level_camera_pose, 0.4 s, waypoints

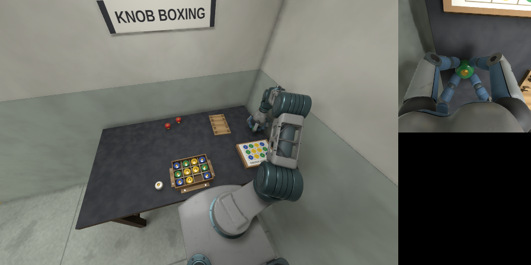R 396 701 624, 0 100 0, -86 0 51, 34, tips 0 -26 157, 26 0 158, 0 27 157, -27 0 158. Base. Camera 741, 0 77 64, 100 0 0
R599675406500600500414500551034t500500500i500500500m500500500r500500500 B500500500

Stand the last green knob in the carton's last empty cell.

R591659398501600497414502551020t500509496i481500491m500482492r519500491
